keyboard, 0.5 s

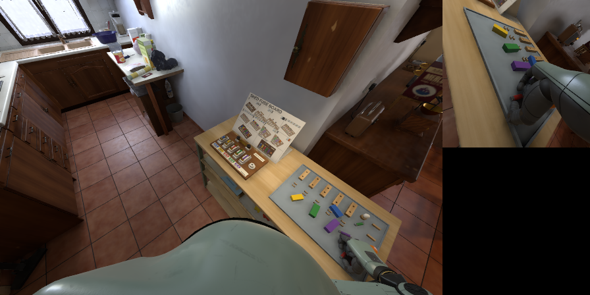R 525 789 62, 0 100 0, 22 0 98, 18, tips 22 30 129, 23 82 130, 8 53 90, -13 48 80. Base. Camera 1614, 0 76 65, 100 0 0

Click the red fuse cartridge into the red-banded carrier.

> s1 x9 thumb 0 5 0 index 0 -7 0
